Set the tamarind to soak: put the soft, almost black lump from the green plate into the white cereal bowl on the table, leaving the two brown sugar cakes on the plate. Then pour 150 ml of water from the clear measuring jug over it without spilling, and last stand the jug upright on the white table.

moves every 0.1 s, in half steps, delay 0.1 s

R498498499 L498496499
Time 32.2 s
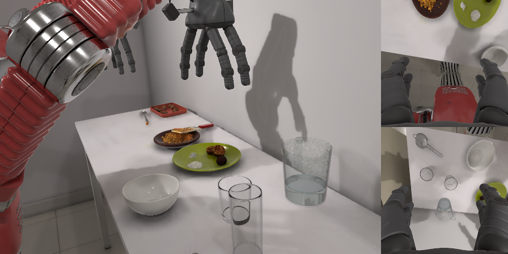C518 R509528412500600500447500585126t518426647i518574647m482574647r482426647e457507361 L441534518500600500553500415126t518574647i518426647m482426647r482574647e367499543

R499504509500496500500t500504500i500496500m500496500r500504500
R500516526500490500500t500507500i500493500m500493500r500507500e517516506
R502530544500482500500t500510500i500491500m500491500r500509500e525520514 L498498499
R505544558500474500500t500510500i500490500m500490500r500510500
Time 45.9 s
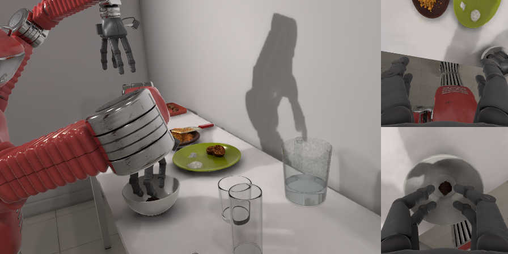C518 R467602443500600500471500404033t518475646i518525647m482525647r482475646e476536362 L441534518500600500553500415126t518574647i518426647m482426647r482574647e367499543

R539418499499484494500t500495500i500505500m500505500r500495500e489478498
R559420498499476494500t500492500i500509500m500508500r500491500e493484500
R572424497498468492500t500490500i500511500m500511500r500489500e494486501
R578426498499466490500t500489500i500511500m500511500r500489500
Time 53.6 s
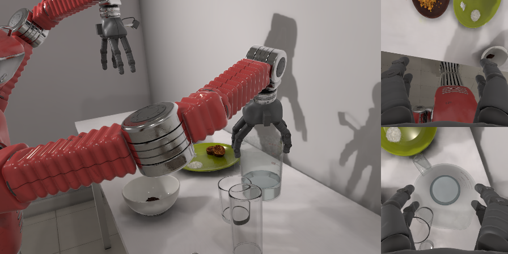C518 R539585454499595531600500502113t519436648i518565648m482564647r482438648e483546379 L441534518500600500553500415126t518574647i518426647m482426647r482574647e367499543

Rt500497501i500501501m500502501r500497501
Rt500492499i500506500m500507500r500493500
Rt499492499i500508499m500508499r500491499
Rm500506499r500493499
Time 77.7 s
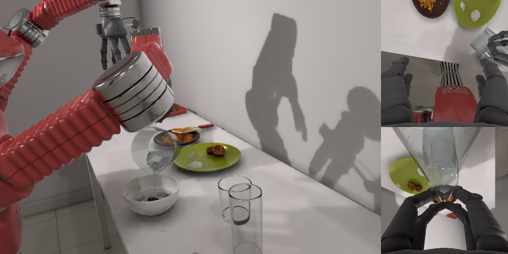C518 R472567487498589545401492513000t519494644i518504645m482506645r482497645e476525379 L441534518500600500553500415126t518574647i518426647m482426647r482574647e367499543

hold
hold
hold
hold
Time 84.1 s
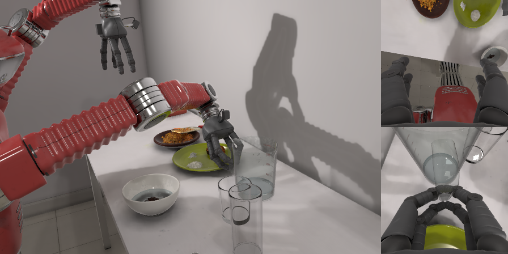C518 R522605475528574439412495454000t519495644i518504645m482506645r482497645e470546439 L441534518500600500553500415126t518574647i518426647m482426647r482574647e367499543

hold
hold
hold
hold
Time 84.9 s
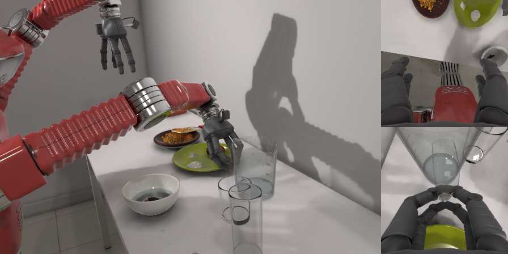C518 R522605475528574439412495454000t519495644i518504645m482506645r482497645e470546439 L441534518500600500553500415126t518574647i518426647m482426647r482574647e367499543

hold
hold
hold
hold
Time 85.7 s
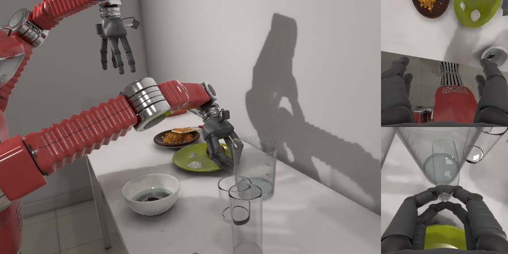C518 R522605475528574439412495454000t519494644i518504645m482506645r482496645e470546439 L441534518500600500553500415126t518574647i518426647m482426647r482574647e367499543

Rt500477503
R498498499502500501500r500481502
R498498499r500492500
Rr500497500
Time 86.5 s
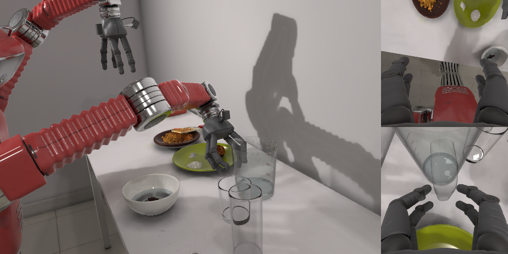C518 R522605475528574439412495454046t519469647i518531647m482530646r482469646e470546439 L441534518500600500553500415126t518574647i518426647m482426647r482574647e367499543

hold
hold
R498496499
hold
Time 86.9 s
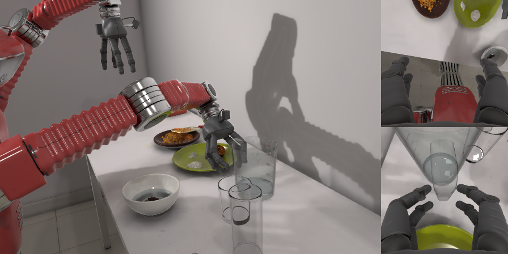C518 R522605475528574439412495454046t519469647i518531647m482530646r482469646e470546439 L441534518500600500553500415126t518574647i518426647m482426647r482574647e367499543

hold
hold
hold
hold
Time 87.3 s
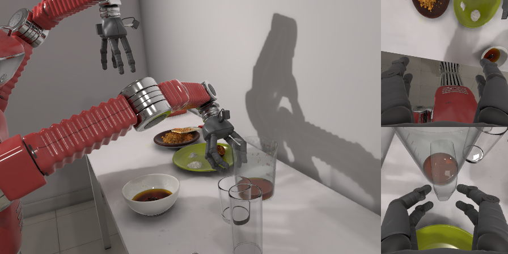C518 R522605475528574439412495454046t519469647i518531647m482530646r482469646e470546439 L441534518500600500553500415126t518574647i518426647m482426647r482574647e367499543

R496492502
R492484509
R485472519
R479460532
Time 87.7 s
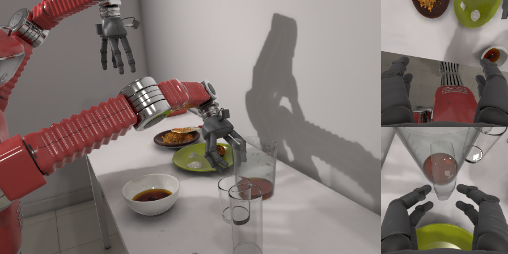C518 R522604476528574439412495454046t519469647i518531647m482530646r482469646e470545439 L441534518500600500553500415126t518574647i518426647m482426647r482574647e367499543

R474450540
R469444544
R469442544
R472448539
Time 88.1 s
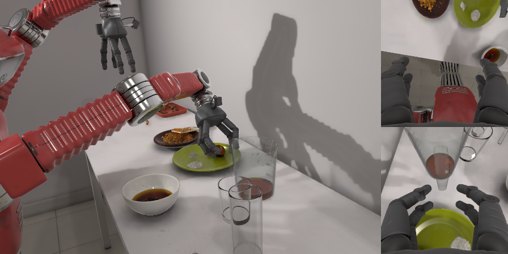C518 R517595484528574439412495454046t519469647i518531647m482530646r482469646e464544446 L441534518500600500553500415126t518574647i518426647m482426647r482574647e367499543

R479462529
R490480512
hold
hold
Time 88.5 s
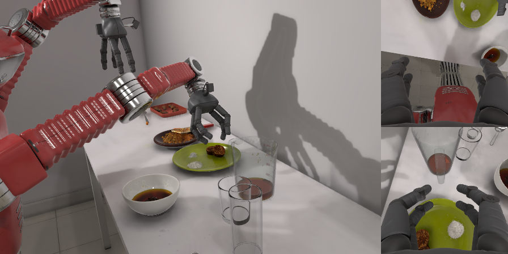C518 R513588490528574439412495454046t519469647i518531647m482530646r482469646e457545454 L441534518500600500553500415126t518574647i518426647m482426647r482574647e367499543

hold
hold
hold
R500498500
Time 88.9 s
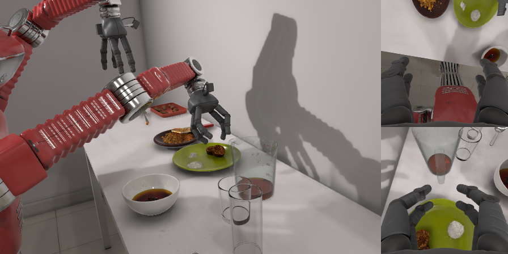C518 R513588490528574439412495454046t519469647i518531647m482530646r482469646e457545454 L441534518500600500553500415126t518574647i518426647m482426647r482574647e367499543

hold
R500498500
hold
hold
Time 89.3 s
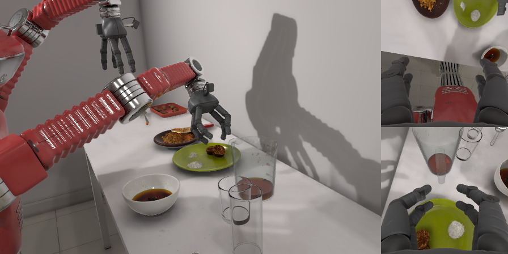C518 R513588490528574439412495454046t519469647i518531647m482530646r482469646e457545454 L441534518500600500553500415126t518574647i518426647m482426647r482574647e367499543

hold
hold
hold
hold
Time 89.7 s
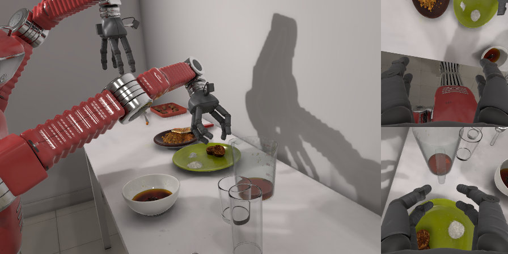C518 R513588490528574439412495454046t519469647i518531647m482530646r482469646e457545454 L441534518500600500553500415126t518574647i518426647m482426647r482574647e367499543

hold
hold
hold
hold
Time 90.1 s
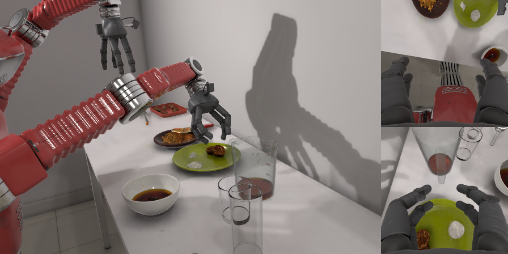C518 R513588490528574439412495454046t519469647i518531647m482530646r482469646e457545454 L441534518500600500553500415126t518574647i518426647m482426647r482574647e367499543

hold
hold
hold
hold
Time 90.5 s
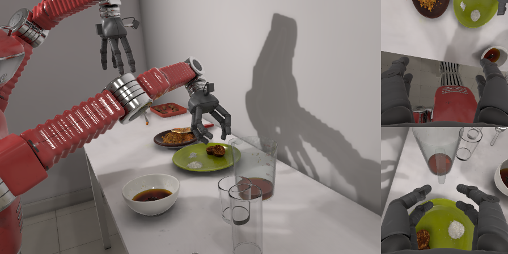C518 R513588490528574439412495454046t519469647i518531647m482530646r482469646e457545454 L441534518500600500553500415126t518574647i518426647m482426647r482574647e367499543

hold
hold
hold
hold
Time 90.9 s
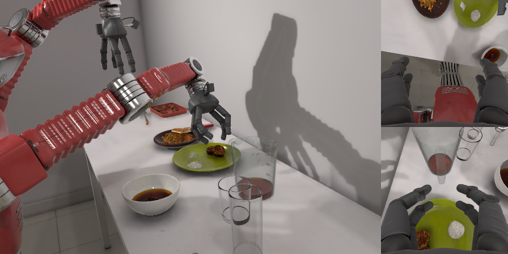C518 R513588490528574439412495454046t519469647i518531647m482530646r482469646e457545454 L441534518500600500553500415126t518574647i518426647m482426647r482574647e367499543

done
